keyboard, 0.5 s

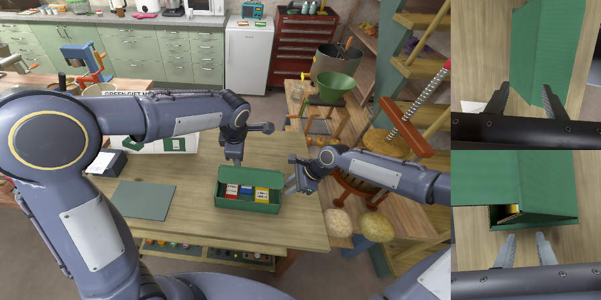R 231 631 405, -36 92 13, 14 -8 99, 30. L 41 472 423, 13 96 25, -13 26 -96, 50. Base. Head 11 47. Camera 741, 0 73 69, 100 0 0

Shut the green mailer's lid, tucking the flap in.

L> d44 r3 s6 q1 j5
